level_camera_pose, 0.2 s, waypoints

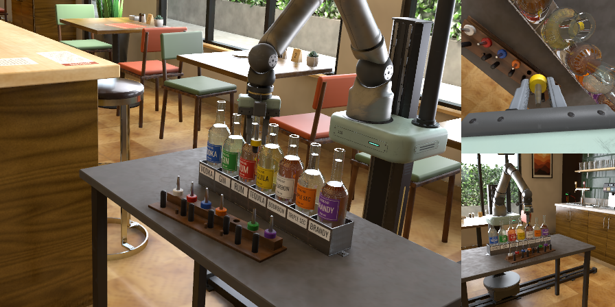R 101 497 1595, 0 100 0, 100 0 1, 29. Base. Camera 749, 2 32 95, 100 -6 0
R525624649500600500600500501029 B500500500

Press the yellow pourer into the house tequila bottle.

R528613654500600500600500501019
